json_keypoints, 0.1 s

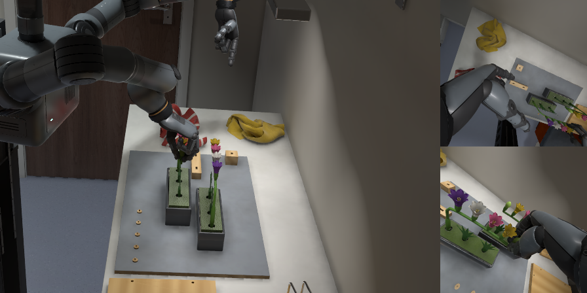R 462 4 231, 0 2 -100, 97 24 0, 1, tips 17 38 123, 24 54 124, 6 56 124, -14 42 57. L 488 424 388, -11 -85 -52, -26 -48 84, 70, tips 17 12 122, 29 -105 124, 6 -44 75, -13 -41 66. Base. Camera 752 -1475 1092, -11 87 -48, 98 18 9
{"right": {"points": [462.0, 1.8, 350.8, 452.1, 1.1, 230.8, 472.1, 6.0, 230.8], "thumb": [16.6, 37.6, 123.0], "index": [24.1, 53.6, 124.2], "middle": [5.6, 55.7, 124.4], "ring": [-13.5, 42.4, 56.6]}, "left": {"points": [500.8, 525.4, 450.1, 475.8, 402.0, 425.6, 499.5, 445.4, 349.9], "thumb": [16.6, 12.4, 122.0], "index": [28.9, -104.9, 123.9], "middle": [5.6, -44.0, 74.9], "ring": [-13.2, -40.7, 66.1]}, "base": [0.0, 0.0, 0.000]}

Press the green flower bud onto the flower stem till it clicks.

{"right": {"points": [462.4, 1.9, 345.2, 452.8, 1.3, 225.1, 472.2, 6.1, 225.2], "thumb": [18.0, 51.0, 118.1], "index": [23.1, 46.7, 121.4], "middle": [5.6, 48.5, 121.0], "ring": [-13.4, 42.1, 56.9]}, "left": {"points": [501.0, 525.5, 450.0, 475.9, 402.1, 425.6, 499.6, 445.5, 349.7], "thumb": [16.7, 12.1, 122.2], "index": [28.8, -104.6, 123.9], "middle": [5.6, -44.1, 74.3], "ring": [-13.2, -40.6, 66.2]}, "base": [-0.1, 0.0, 0.000]}
